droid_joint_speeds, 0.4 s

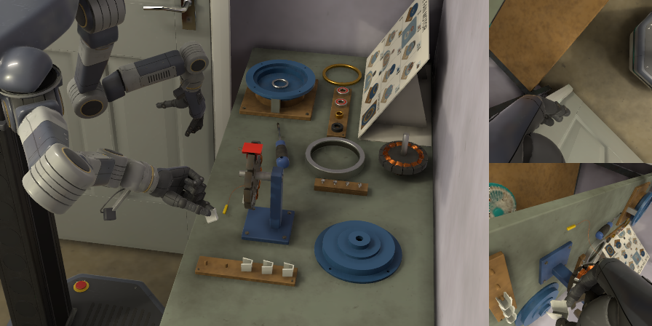R joints 57 95 -140 135 -24 -51 16, 412 -162 932, 92 -20 -35, 5 91 -41, 7, tips 15 30 124, 16 60 126, 7 44 66, -10 41 59, -22 40 54. L joints -42 -16 75 102 4 -101 -40, 188 422 743, -71 19 -68, -69 1 73, 96, tips 15 12 123, 21 -106 124, 4 -106 125, -12 -107 122, -28 -104 102. Torso joints 575. Base. Camera 719 -1451 2082, -14 78 -61, 99 17 0

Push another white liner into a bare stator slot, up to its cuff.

[0.19, -0.13, -0.08, -0.18, -0.58, 0.53, -1.33, 1.00, 0.004, 0.001, 0.002, 0.000, 0.000, 0.000, 0.000, 0.000, 0.000, 0.000, 0.000, 0.000, 0.000, 0.000, 0.000, 0.00, 0.00, 0.00, 0.00, 0.00, 0.00, 0.00, 0.00, 0.000, 0.000, 0.000, 0.000, 0.000, 0.000, 0.000, 0.000, 0.000, 0.000, 0.000, 0.000, 0.000, 0.000, 0.000, 0.001, 0.000, 0.000, 0.000]
